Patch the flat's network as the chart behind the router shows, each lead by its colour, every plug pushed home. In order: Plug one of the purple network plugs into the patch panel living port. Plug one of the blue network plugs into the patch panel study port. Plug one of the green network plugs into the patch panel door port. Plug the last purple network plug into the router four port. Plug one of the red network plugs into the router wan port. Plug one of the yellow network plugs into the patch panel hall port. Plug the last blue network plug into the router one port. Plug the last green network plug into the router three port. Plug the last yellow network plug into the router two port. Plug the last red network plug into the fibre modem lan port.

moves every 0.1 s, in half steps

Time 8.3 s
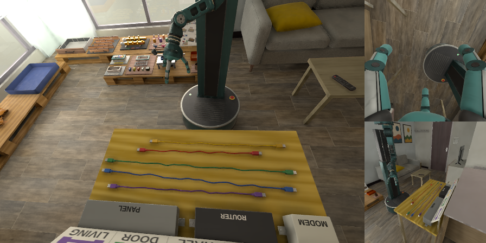C555 R474646433487599495538510592148t500416653i573542653m427542653e544572483

hold
R505490491500490503500t500506500i495497500m505497500
R514476476502476507500t500512500i490494500m510494500
R526462462504462511500t500511500i490494500m510494500
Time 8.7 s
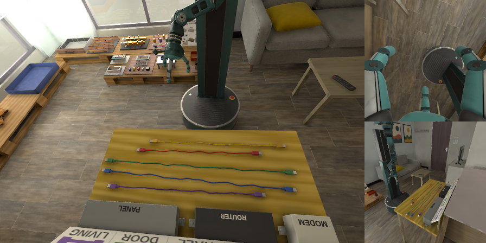C555 R476642430484599494527510596134t500425653i565538653m435538653e545571484

R535454454504454514500t500509500i491495500m509495500
R541448449503448515500t500506500i491495500m509495500
R544446445503446515500t500505500i491495500m509495500
R545444447502446517500t500505500i491495500m509495500
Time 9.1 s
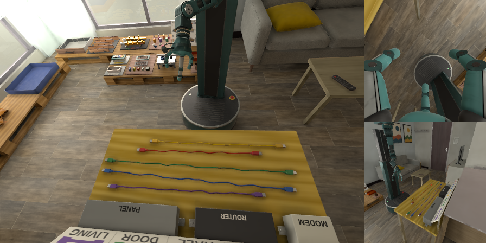C555 R484631419476596490489507599112t500433653i555532653m445532653e544571487

R550444448502444517500t500507500i491495500m509495500
R554444449501444518500t500508500i491495500m509495500
R556444450501446518500t500508500i490494500m510494500
R559444452501446518500t500508500i490494500m510494500
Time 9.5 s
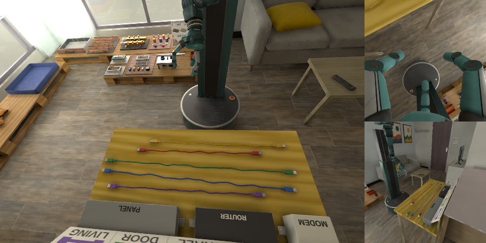C555 R496619408468593480451502587089t500442653i544525653m456525653e542571490

R560442454498446519500t500508500i490494500m510494500
R564442456498446519500t500508500i490494500m510494500
R567444459498446519500t500509500i489494500m511494500
R568444463497446520500t500512500i489494500m511494500
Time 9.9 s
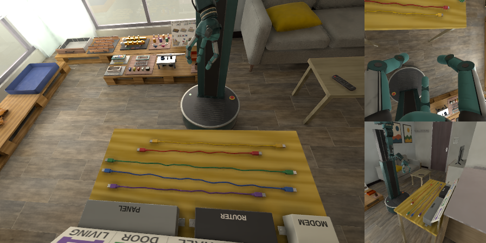C555 R509607398465587466421493561063t500453653i532518653m468518653e537572490

R569442466495446519500t500512500i489493500m511493500
R572442468495446519500t500513499i495497499m505497499
R573442469493446518500t500513499i494497499m506497499
R575442473492446519500t500513500
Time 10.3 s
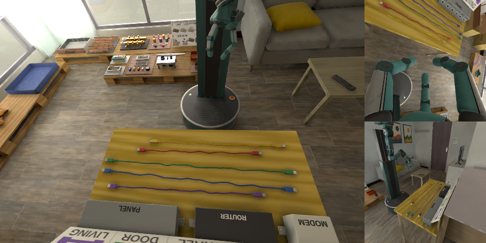C555 R524595391470580449406482527039t500469652i523513652m477513652e533572486

R574444478492448519500t500503499i493496498m507496498
R572446481491450518500t500512495i480489491m520489491
R567450484492454517500t500501500i500500501m501500500
R557458490492460514500t500511497i491495496m509495496
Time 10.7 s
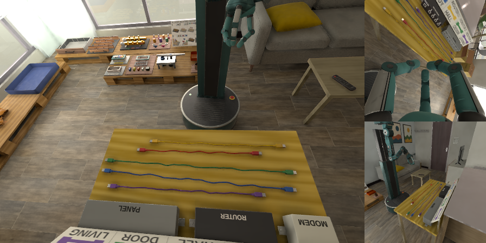C555 R539583387479573435405469495018t500478651i513508649m487507649e532573479

R546466494494468511500t500496503i510506505m490506505
R528478497495480506500t500498502i507504503
R511490499497490503500
hold
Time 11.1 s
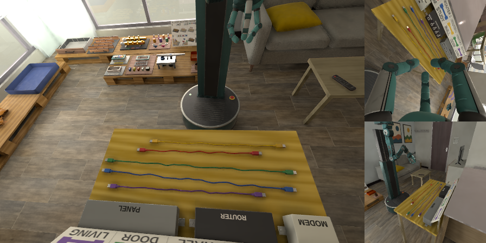C555 R545579386485570431408464484030t500476653i520511653m480512652e532573475

hold
hold
B505500499
B516500496
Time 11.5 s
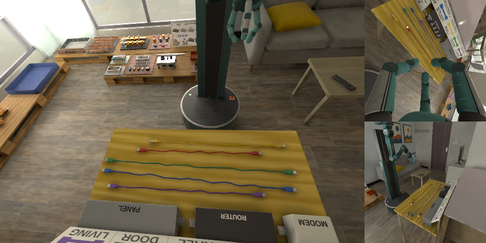C555 R544579385485570430408464484031t500476653i520512653m479512653e532573475

B531500493
B545500489
B555499487
R497504487 B560499486
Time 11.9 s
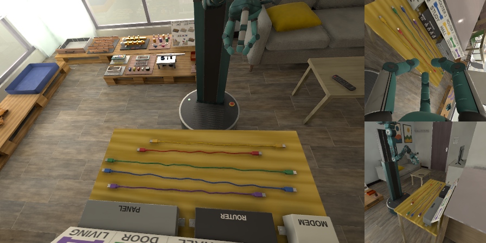C555 R536579366483570431407464487031t500476653i520512653m479512653e527573459

B558499487
B551499490
B539500491
B524500496
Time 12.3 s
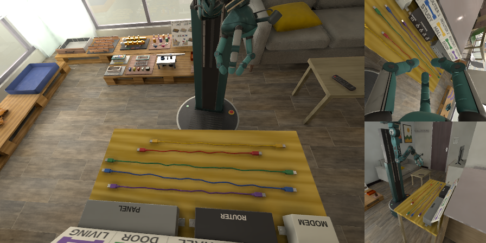C555 R527580346481571432407465489031t500476653i520512653m479512653e521573438

B511500496
B511500487
B523499471
B538498453
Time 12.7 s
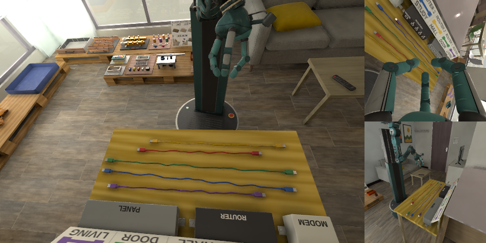C555 R520578342476570432407464495031t500476653i520512653m479512653e518573432

R491506485 B549497441
B556497435
R493504492501502498500 B558497433
B555497436
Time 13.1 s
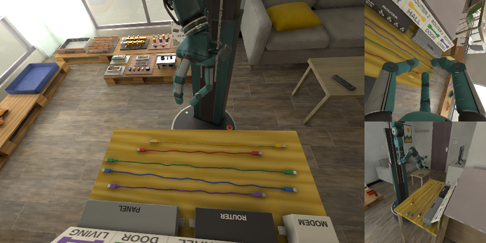C555 R489580321464571439407465513031t500476653i520512653m479512653e506573413

R502496510 B546497445
B533498460
B519499479
hold
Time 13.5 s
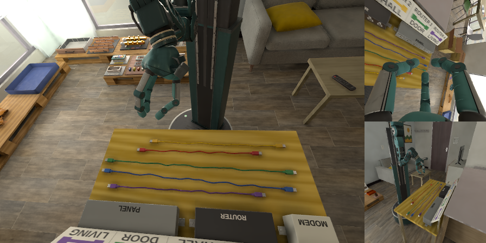C555 R471580314459571443409465523031t500476653i521512653m479512653e496573401

R509496505
hold
R503498503500498500500
hold
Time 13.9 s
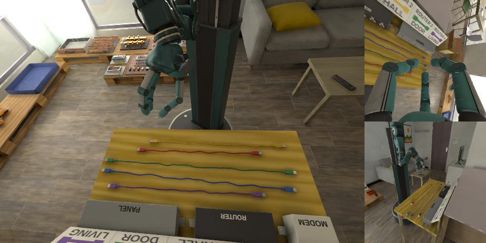C555 R473579315459571442409465522031t500476653i521512653m479512653e496573401

hold
hold
hold
hold
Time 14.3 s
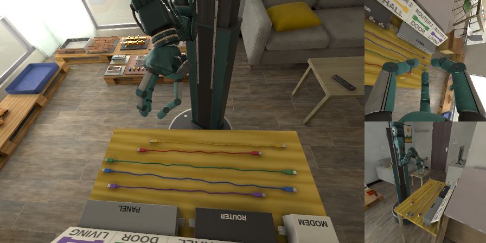C555 R472580314459571443409465522031t500476653i521512653m479512653e496573401

hold
hold
R498506499
R498514499e500514500
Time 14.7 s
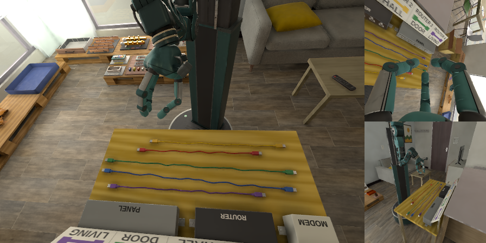C555 R472580314459571442409465522031t500476653i521512653m479512653e496573401

R500524500e500526497
R502532501e500536497
R500538500e500540500
R500548500e502542504
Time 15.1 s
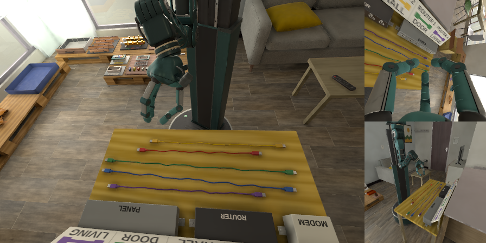C555 R472588314459571442409465522031t500476653i521512653m479512653e496579401

R500554500e502542507
R500550500e502542504
R500544500e500542503
R500540500e500542500
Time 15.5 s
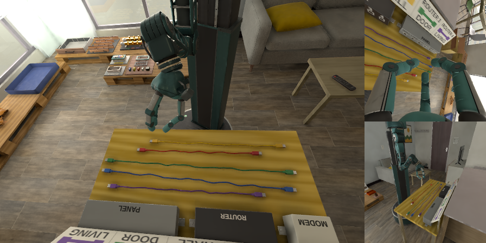C555 R472598314459571442409465522031t500476653i521512653m479512653e496588402

R500540500e500542500
R500540500e500542497
R500542500e498542499
R500544500e500542500
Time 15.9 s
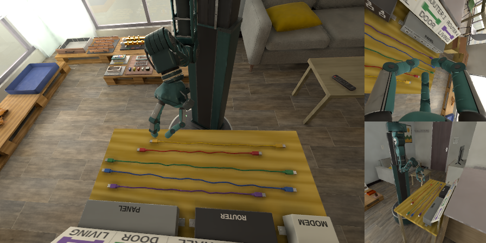C555 R472607314459571443409465522031t500476653i521512653m479512653e496597402

R500542500e500542500
R500540500e500542497
R500542500e498544499
R500544500e500544500
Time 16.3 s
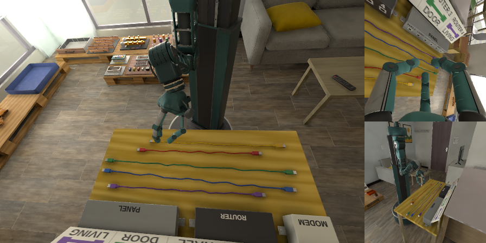C555 R472616314459571442409465522031t500476653i521512653m479512653e496606402

R500542500e500544500
R500542500e500542500
R500542500e500542500
R500542500e500542500
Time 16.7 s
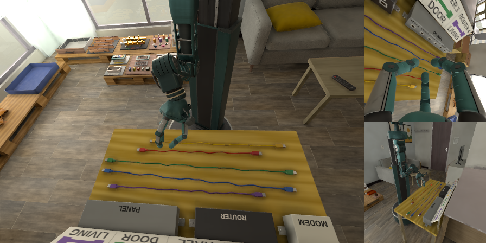C555 R472625314459571442409465522031t500476653i521512653m479512653e496615402

R500542500e498542499
R500542500e500542500
R500542500e500542500
R500542500e500542500
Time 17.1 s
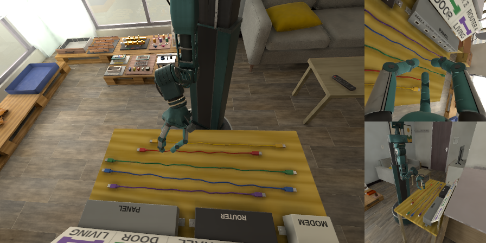C555 R472634314459571442409465522031t500476653i521512653m479512653e496624403

R500542500e500542500
R500540500e500542497
R500534500e498544493
R500524500e496540489
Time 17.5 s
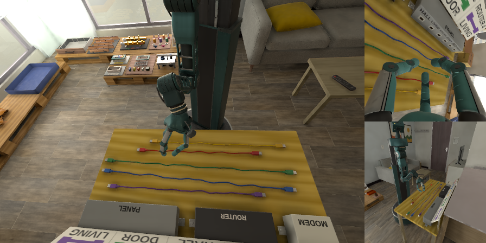C555 R472641314459571442409465522031t500476653i521512653m479512653e496633402

R500516500e498524493
hold
hold
hold
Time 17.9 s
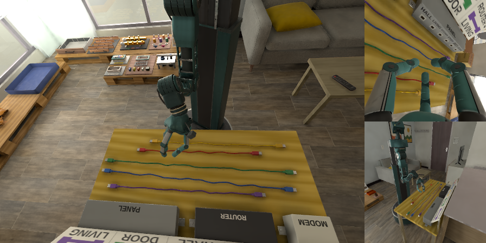C555 R472642314459571442409465522031t500476653i521512653m479512653e496636401

hold
R470506483499510502500
R436512464499522502500
R409520447497538503500
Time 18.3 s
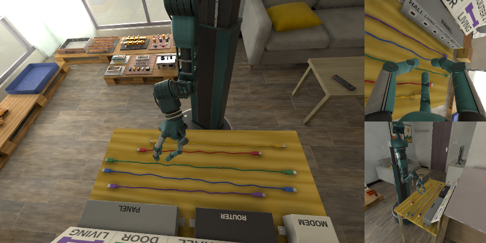C555 R463644310453570447412464531031t500476653i521512653m479512653e495636398

R400524440496548505500
R398526439495556506500
R406526442495560506500
R415528447497560507500
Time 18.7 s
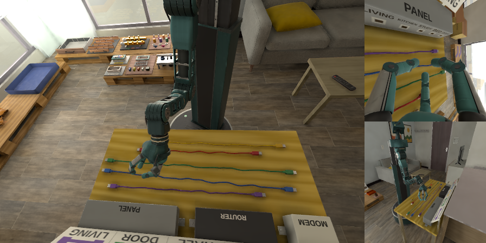C555 R442650298432567469433463564031t500476653i521512653m479512653e490634385

R422528453497560507500
R432528460497556507500
R444528468497552507500
R456526478498542506500
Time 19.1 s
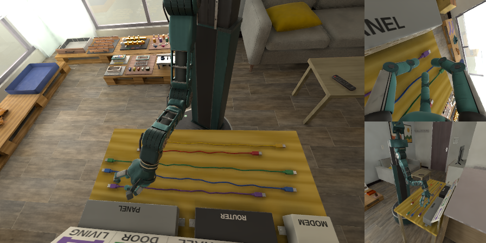C555 R428655292422563497465461585031t500476653i521512653m479512653e486630371

R469522488499530504500
R483514496500516503500
hold
R500500500
hold
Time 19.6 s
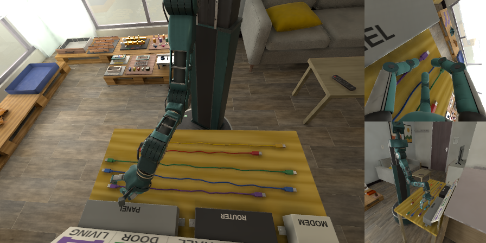C555 R425658291421561505475460588031t500476653i521512653m479512653e485627366

R497502500
R480504499500502500500
R460508499
R451516497498504499500
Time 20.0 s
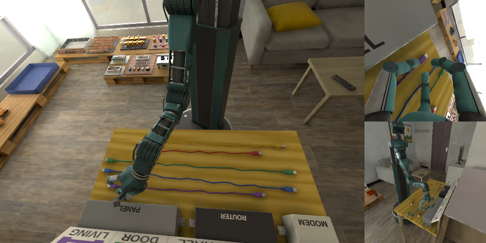C555 R419659291421562506476460588031t500476653i521512653m479512653e483626365

R456526501498506499500
R472528500
R486528499t500503500i497498500m503498500
R496520499t500505500i495497500m505497500
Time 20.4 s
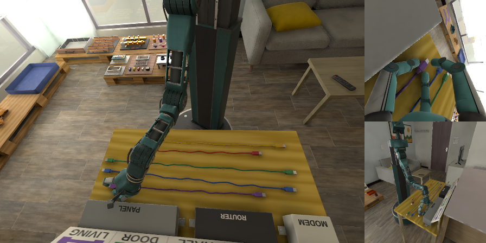C555 R414665291422562508478461589028t500478653i519511653m481511653e480625363

Rt500505500
R502504501t500505500i495497500m505497500
R500504500t500505500i495497500m505497500
R500504500t500505500i495497500m505497500
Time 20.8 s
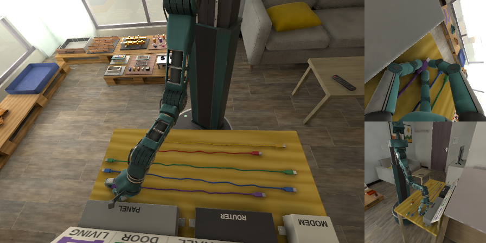C555 R414665291422562507477461589016t500483653i513508653m486508653e480625363

Rt500500499i495497500m501500500
Rt500500499i495497499m500500499
R499504502i495497500
Ri495497500
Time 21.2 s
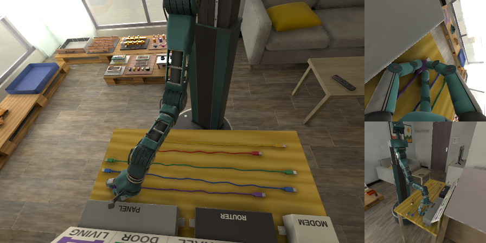C555 R414666291422562507477461589012t500483652i508505653m485508653e480625363

Ri495497500
Rt500503499i497498497m505497498
R500502500t500507497i492496494m510494495
R502496501500498500500t500512494i488493490m515491491
R506472502502492501500i490494493m515491491
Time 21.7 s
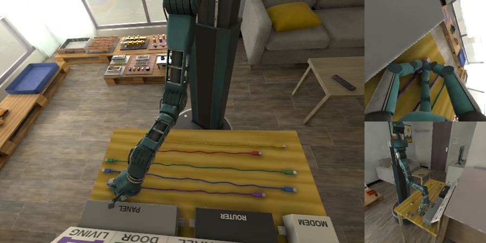C555 R414665291422562507477461589006t500484652i503502650m487508652e480625364

R512444504500480503500t500510495i494497496m512493493
R522436508500464503500t500508497i499499500m510494495
R530446514500450503500t500508496i498499499m511493494
R540458514499442504500t500510495i497498498m512492493
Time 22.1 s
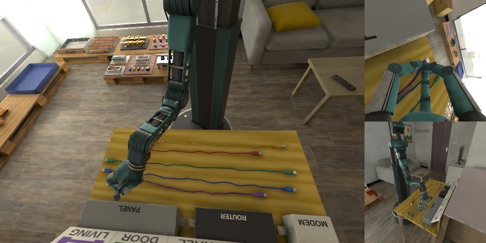C555 R418654292421560488457460581005t500484652i502501649m487508652e482629372

R546468514498440506500t500511495i495497497m514491492
R550480512498440506500t500512494m515490491
R554486510499440504500m515490491
R558492508497438503500m514490491
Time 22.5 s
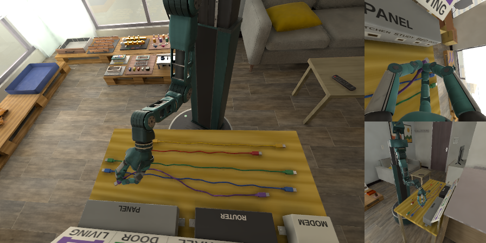C555 R429649294432557455428459556005t500485652i502501649m487507652e486633383

R559496506497438503500m514490491
R560502502496440505500i496497497m514490491
R564506497495440503500m514490491
R565512493496440502500t500510495i498499499m512491492
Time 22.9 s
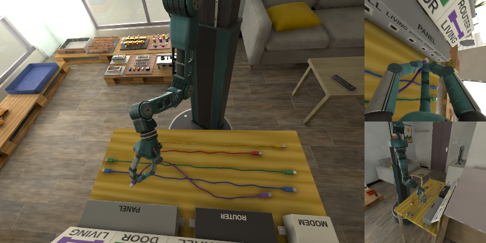C555 R443649293457554428412458522005t500485652i502501649m487507652e487635389

R564516487496440502500t500511494i497498498m514490491
R560522479497444500500t500512494m514489491
R554528471497452500500t500510495i499499499m512490492
R539534462497470500500t500509496i500500501m510491494
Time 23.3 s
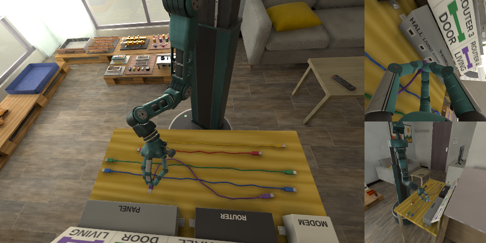C555 R456653289488552415411457487005t500485652i502501649m487507652e485634387

R524534460500488500500m510491494
R511522473i499499500m511490493
R503508490500500500500t500511495i498498499m512489492
Rt500509495i500499499m510491493
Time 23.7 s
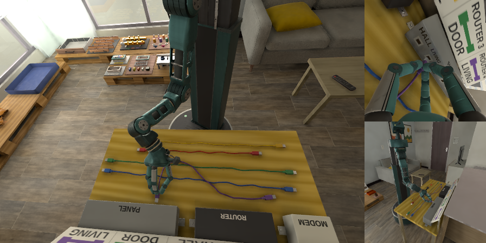C555 R460658283492551415411457482005t500484652i502501650m487507652e484633384

Rm510490493
Rm510490493
Rm510490493
Rm510490493
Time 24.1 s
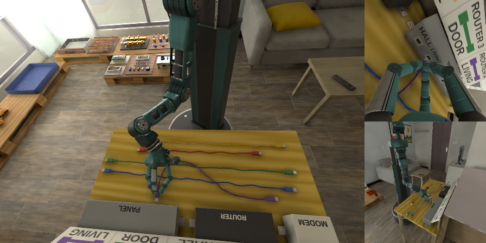C555 R460658283492551415411457482006t500484651i502501650m487507652e484633384

Rm510490493
Rm510490493
Rm510490493
Rm510490493
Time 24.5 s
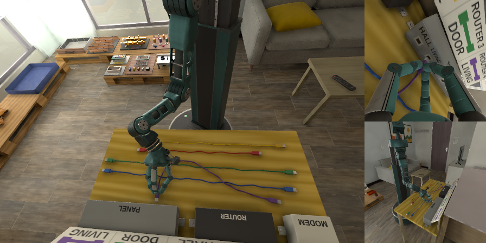C555 R460658283492551415411457482006t500484651i502501650m487507652e484633384

Rm510490493
R499500494504502501500m510490493
R497502487507504501500m510490493
R496504486m510490493
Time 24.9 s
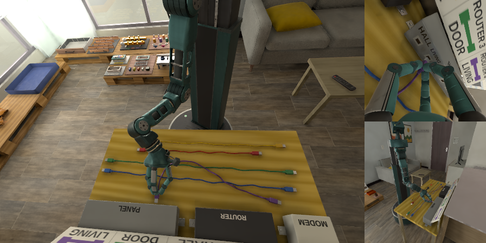C555 R459659282491553416411457482006t500484651i502501650m487507652e484633382

R496506489503500500500i500499500m510490493
R496504489m510490493
R498502490m510490493
R498500490m510490493
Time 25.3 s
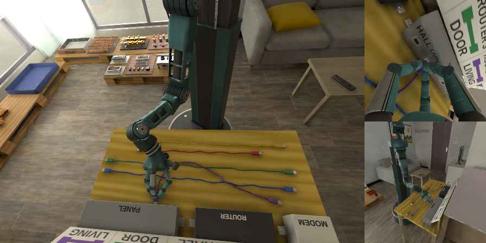C555 R458660280491555417411458482006t500484651i502501650m487507652e482632380

R499500492m510490493
R501498493m510490493
Rm510490493
Rm510490493
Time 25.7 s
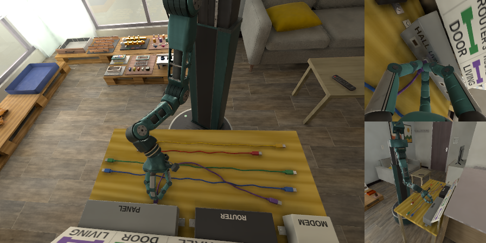C555 R458659279491555417411458482005t500484651i502501650m487507652e482632379

Rm510490493
Rm510490493
Rm510490493
R500500497t499511495i499499500m512489492
R501500493t499513494i497498499m514487490
R499500489i497497499m514487490
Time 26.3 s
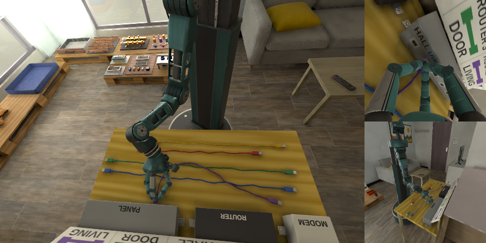C555 R459659278491555417411458482005t500485651i502501650m487507652e482631379

R498500486t499515492i495496497m516486488
R500500484t499516491i493495495m518484486
R500500484t499518490i491494494m520483484
R498500486t499518490i492494494m520483484
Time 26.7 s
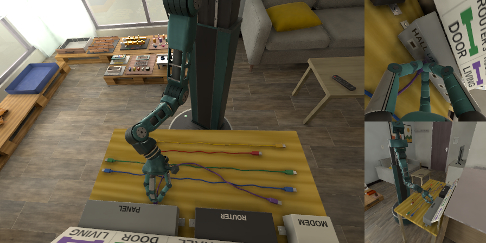C555 R458659277491555417411458482004t500485651i501501649m487507651e481631377

R498500486t499518490i492495495m520483485
Rt499518490i493495495m520483484
R498502486i493495496m520483485
Rt499518490i493495496m520483485
Rt499518490i494495496m520483484
R499502494t499518490i494495496m520483484
R500500503t499518490i494495496m520483484
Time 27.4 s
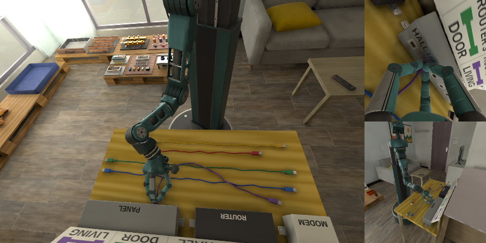C555 R458659277491555417411458482004t500485651i502501649m488507651e481631377

R501500506t499518490i494495496m520483484
Rt499518490i494495496m520483484
R500500497t499513494i498498499m514486490
R500500490t499510495m512490492
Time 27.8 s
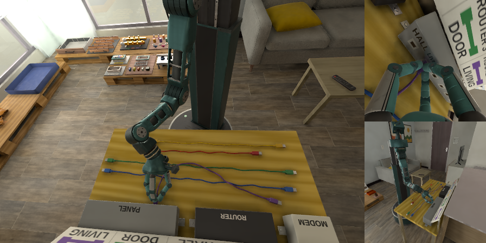C555 R458659277491554417411458482005t500485651i502501650m487507651e482631378

R501500493t500504499i499499500m504496498
R501500498t500499500i501500500m500500499
R500500503i502501500m499500500
R501500508t500498499i503502500m499501499
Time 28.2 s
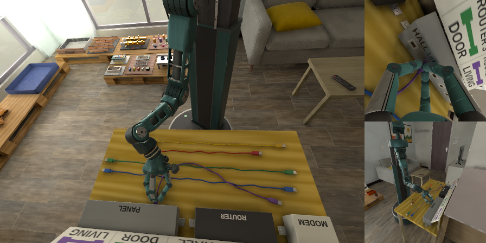C555 R458659277491554417411458482008t500483652i502501649m485508652e482631378

R501494518t500498499i503502500
R500486526500502500500t500494500i507504501m496503500
R495474535500508500500t500493501i514508502m494504501
R486464543501518498500t500495501i514508502m495503501
